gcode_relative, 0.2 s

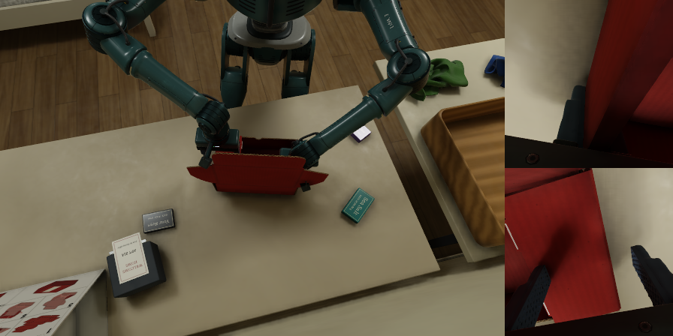R 472 -111 107, -2 0 -100, 3 -100 0, 80. L 430 116 22, -35 -1 -94, 2 -100 0, 9. Base. Camera 832 0 896, -38 -2 -92, -8 100 1

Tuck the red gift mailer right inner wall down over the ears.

T1 G91 G1 X-6.9 Y4.3 Z-20.4 A-0.6 B4.9 C0.3 S76.3
T2 G91 G1 X0.0 Y0.0 Z0.0 A0.0 B0.0 C0.0 S6.8
